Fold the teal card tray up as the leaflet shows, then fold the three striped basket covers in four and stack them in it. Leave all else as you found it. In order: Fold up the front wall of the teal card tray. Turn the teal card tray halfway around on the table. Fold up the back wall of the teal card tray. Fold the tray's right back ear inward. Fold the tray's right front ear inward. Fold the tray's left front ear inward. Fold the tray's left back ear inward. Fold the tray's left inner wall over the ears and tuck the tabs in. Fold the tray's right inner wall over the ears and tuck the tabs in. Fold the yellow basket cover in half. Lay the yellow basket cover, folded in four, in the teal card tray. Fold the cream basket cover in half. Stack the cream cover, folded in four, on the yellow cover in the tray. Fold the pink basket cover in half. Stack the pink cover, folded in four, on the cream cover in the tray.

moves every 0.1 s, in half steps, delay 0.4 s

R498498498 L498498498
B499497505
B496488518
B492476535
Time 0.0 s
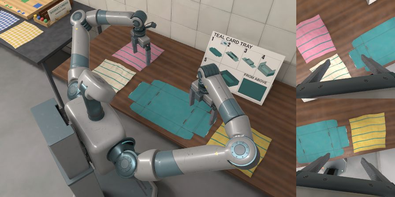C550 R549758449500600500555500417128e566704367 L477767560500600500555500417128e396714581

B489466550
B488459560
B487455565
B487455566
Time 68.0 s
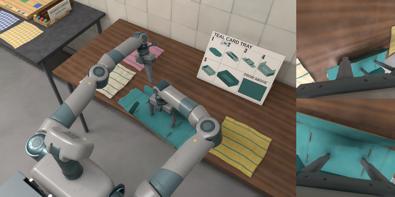C550 R504809477500600501580500440128e547730404 L492794538521590462569459441000e427738495

hold
L497500495
hold
hold
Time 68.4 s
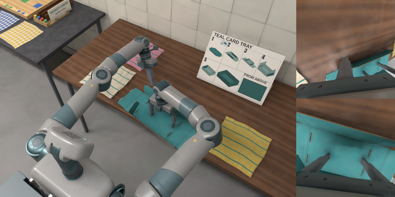C550 R504809477500600501580500440128e547730404 L493800538520590462570460441000e427741495

L495500495
L485500493502498498500
L474498489503498496500e408464544
L464496485505500495500
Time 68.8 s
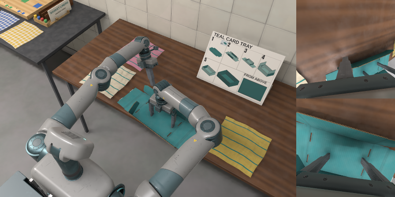C550 R504809477500600501580500440128e547730404 L493800538520590463570460441000e427741495

L458496476
L452498465
L446498453
L448498443e403474518
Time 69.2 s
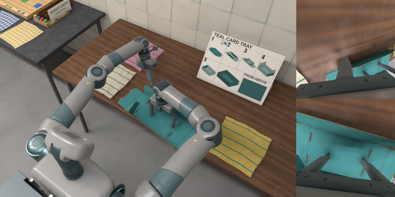C550 R504809477500600500580500440128e547730404 L491801537521591464570460441000e418738499

L459498435e422476512
L474498430e444478506
L491498427e467482502
L510498427e488486498
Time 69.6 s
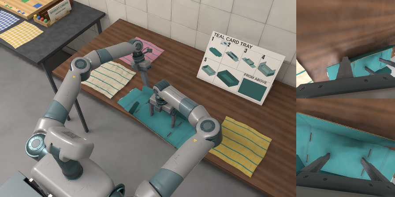C550 R504809477500600501580500440128e547730404 L483800532522591465569460440000e400731505

L527498432e509490496
L537498442e525496495
L543500453e534502494
L551500465e544506492
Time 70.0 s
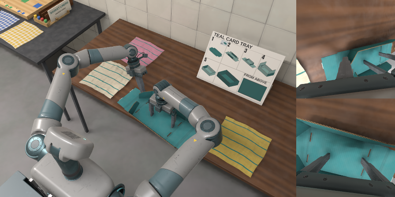C550 R504809477500600501580500440128e547730404 L478800521523591466569460440000e387726507

L555500476e555506490
L557498488e559506487
L556498496
L552498506
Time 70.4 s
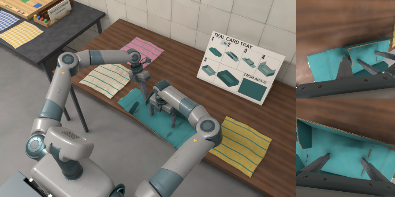C550 R504809477500600501580500440128e547730404 L483800511523591465569460440000e389724506

L545498508
hold
L512500502
hold
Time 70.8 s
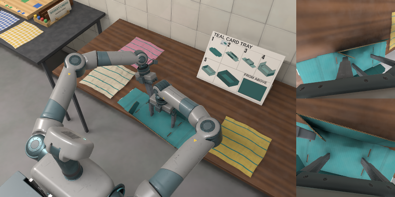C550 R504809477500600501580500440128e547730404 L492800508522591465569460440000e399725504

hold
L480496496
L460492495
L445484498
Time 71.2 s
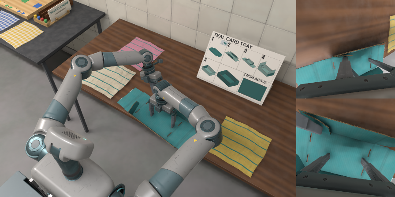C550 R504809477500600501580500440128e547730404 L499800509522591465569460440000e405726503

R501514494498500500500 L440480503502500498500
R501492494498502502500 L441470511506500499500e444470506
R505466495500506502500 L442460516510500500500
R511442496503510505500 L445448502516500503500
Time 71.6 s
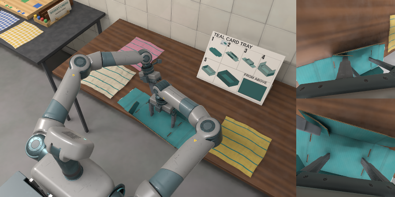C550 R504809477500600501580500440128e547730404 L496800509522591465569460440000e402726504

R515424497507512507460 L448440482520500504500
R526426491508512510460 L463446469521502506500
R540432483510510514460 L482462464521502508500
R562440473509508518460 L514482456520502514500
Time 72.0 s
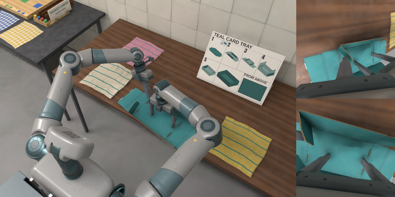C550 R504808477500600500579500439128e547729404 L486796511523592468569461439000e390721505

R578448464510506520460 L539492442519500518540e577452468
R588462464510506520460 L553498433519500520540e599454460
R591476468512506521460 L555502433519500520540e606460455
R595486481510504520500 L550518440519500518540
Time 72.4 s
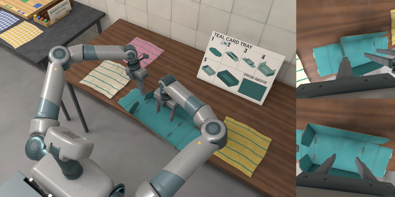C550 R507797476496600504575506435080e552725397 L479787508521595478569469435000e383710503

R597494492510502520500 L544536449517500515540
R599498504511502518500e523532464 L531554465514500513540
R595502514511502518500 L516562481508500510537
R588506529509502516500 L503566493505500505500
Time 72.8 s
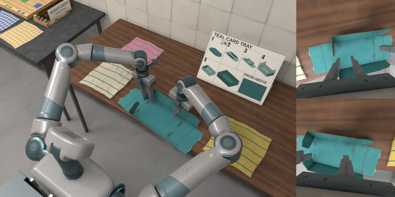C550 R523788470483598511571520432000e562726382 L487786497510599490572486432043e397702496

R576516541506500513500 L498564498e526532505
R559528544504500509500 L498564498e519532508
R540542538503500505500 L498560500e517532507
R519554528502502502500 L498546498
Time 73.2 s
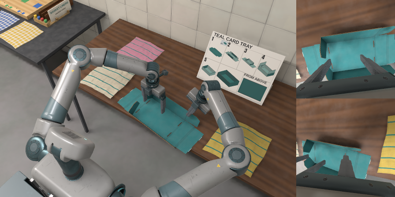C550 R540787470471594518566533433000e567732374 L493794490501600499572499431120e411701491

R503560519 L498532500
R496544509 L498520500
R495522503 L496516499
hold
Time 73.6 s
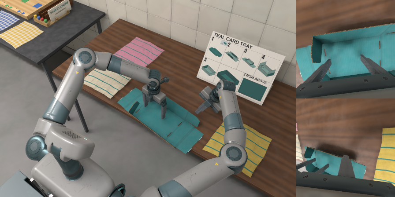C550 R552792477464591520564540434000e565738379 L494805490500600500572500431120e414706492

hold
hold
hold
hold
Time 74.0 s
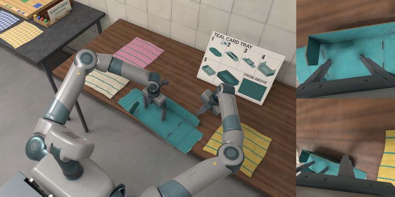C550 R552800480463591521563540434000e565742381 L494809490500600500572500431120e415708493

hold
hold
R500500500
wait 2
R492498478
R482498456
R469498437
R457498435
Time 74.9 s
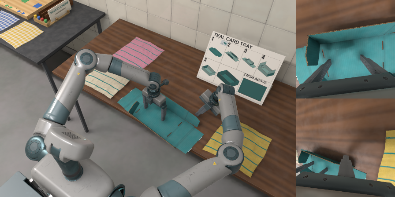C550 R553800480464591521563540434000e565743382 L494809490500600500572500431120e415708493

R446498443e521496443
R439498454e514492456
R433498469
R430498483
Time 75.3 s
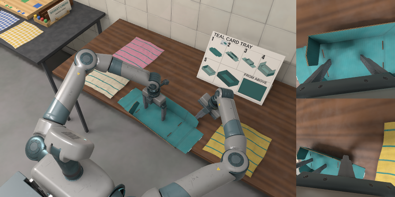C550 R549800473464591521563540434000e568743375 L494809490500600500572500431120e415708493

R426498502
R429498519
R437498533
R448498539
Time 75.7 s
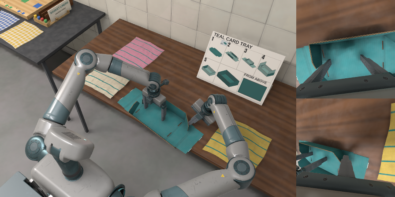C550 R539800465464591521563540434000e571741366 L494809490500600500572500431120e415708493

R461498548
R472498554
R481500556
R492500555502500500500
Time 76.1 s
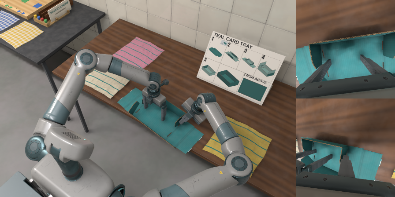C550 R528800468464591521563540434000e570741370 L494809490500600500572500431120e415708493

R502498553
R507498548
R506498534
Re491498515
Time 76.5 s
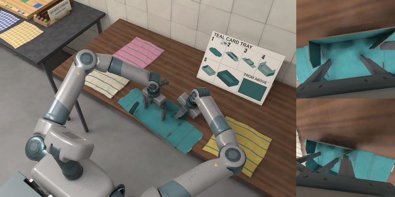C550 R523800476464591520563540434000e566741379 L494809490500600500572500431120e415708493

hold
hold
hold
R499494475
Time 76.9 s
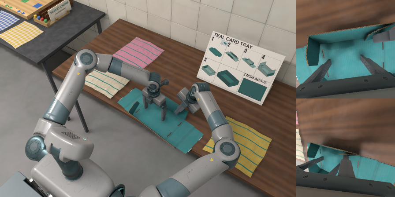C550 R524800484463591521563541434000e562742386 L494809490500600500572500431120e415708493

R497488451
R505476432503500496500
R512466425505500495500
R516458424508500491500
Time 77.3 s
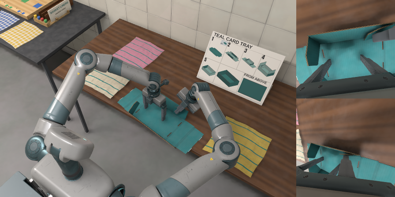C550 R524800485464591521563541434000e562741386 L494809490500600500572500431120e415708493

R510454423510500490500
R493452417510498490500e527470411
R474456412510498490500e522470413
R461468405510498490500e518474416
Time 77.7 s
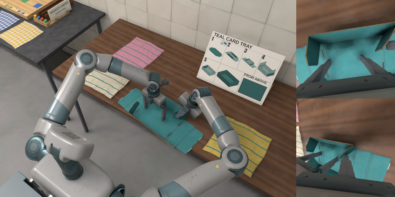C550 R526796473466591523564541435000e567739377 L494809490500600500572500431120e415708493

R453484404510500490500e515484419
R449496405510500492500e512492425
R446504407508500491500
R444510410508500491500
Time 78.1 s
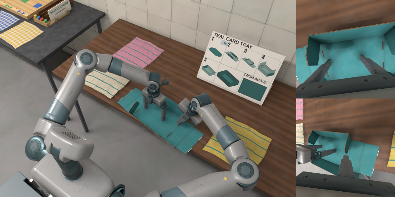C550 R524788459472591530567541438000e572734361 L494809490500600500572500431120e415708493

R442516418507498493500
R444528430505498495500
R449542446505498495500
R463556467e505522497
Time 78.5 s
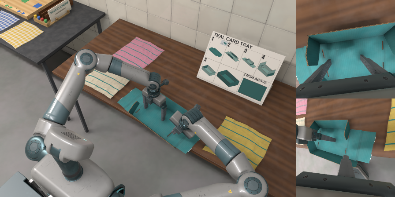C550 R516787442478591536569541440000e574731347 L494809490500600500572500431120e415708493

R480562486e503526505
R511548506
R541526522
R558508537
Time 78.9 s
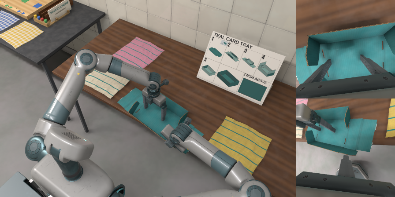C550 R508792431481590539571540442000e575733340 L494809490500600500572500431120e415708493

R558500549
R550498560
R537498566
R521500571e494498556
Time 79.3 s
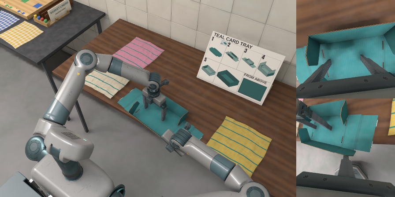C550 R510800431481590540571540442000e576737340 L494809490500600500572500431120e415708493

R505498572e489492567
R487498569e489492569
R474498562e487494569
R464498552
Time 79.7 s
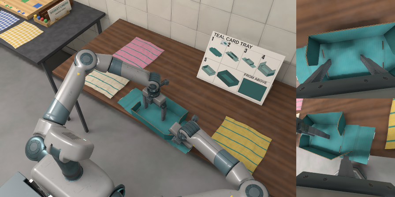C550 R518800441481590539571540443000e576738342 L494809490500600500572500431120e415708493

R458498541
R452498530
R447498521500502500500
R445500512
